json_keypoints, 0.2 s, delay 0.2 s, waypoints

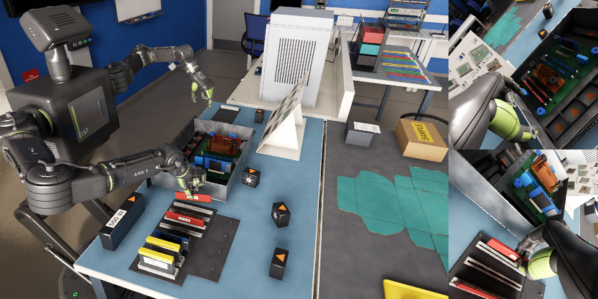R 481 -40 67, 20 -10 -97, 4 99 -10, 1, tips 15 39 124, 24 55 125, 7 56 125, -10 43 56, -22 42 51. L 349 398 192, 0 0 -100, -96 26 0, 40, tips 15 -9 124, 14 -84 125, 6 -44 75, -10 -40 66, -21 -39 60. Base. Camera 789 -716 745, -24 80 -56, 95 30 3
{"right": {"points": [456.8, -27.3, 183.9, 480.1, -50.2, 67.9, 481.0, -29.2, 65.9], "thumb": [15.0, 39.5, 123.8], "index": [24.0, 55.4, 125.0], "middle": [6.9, 55.6, 124.6], "ring": [-10.0, 43.1, 55.9], "little": [-21.9, 41.8, 50.8]}, "left": {"points": [348.5, 398.0, 312.1, 320.0, 405.5, 192.0, 377.5, 389.8, 192.1], "thumb": [15.3, -9.4, 124.4], "index": [14.5, -84.4, 125.5], "middle": [6.2, -43.7, 74.7], "ring": [-9.7, -39.9, 65.7], "little": [-20.9, -38.9, 59.5]}, "base": [0.0, 0.0, 0.000]}

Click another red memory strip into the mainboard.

{"right": {"points": [457.2, -28.4, 174.0, 480.5, -50.9, 58.0, 481.3, -31.0, 56.0], "thumb": [17.0, 54.5, 118.3], "index": [21.5, 46.4, 121.8], "middle": [5.9, 46.9, 119.9], "ring": [-10.1, 43.3, 55.8], "little": [-21.2, 41.0, 51.4]}, "left": {"points": [349.2, 398.4, 312.3, 320.5, 405.5, 192.2, 378.2, 390.2, 192.3], "thumb": [14.8, -9.2, 124.4], "middle": [6.4, -43.7, 73.7], "ring": [-9.7, -40.9, 64.6], "little": [-21.5, -38.8, 59.6]}, "base": [-0.3, -0.5, -0.001]}
